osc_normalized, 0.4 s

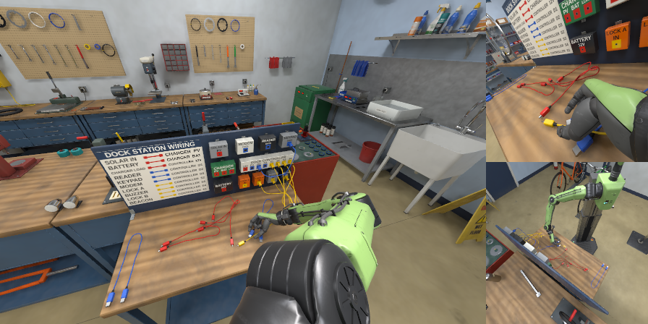R 266 -466 44, 28 73 -62, 91 -40 -6, 16, tips 15 25 125, 15 69 125, 6 44 74, -10 40 66. Base. Head -60 36. Camera 94 -77 750, 41 -70 -58, -86 -50 0

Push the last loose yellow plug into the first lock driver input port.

[0.069, 0.117, -0.032, -0.024, 0.011, -0.030, 0.67, 0.000, 0.000, 0.000, 0.000, 0.000, 0.000, 0.000, 0.000, 0.000, 0.000, 0.000, 0.000, 0.000, 0.000, 0.000, 0.000, 0.000]
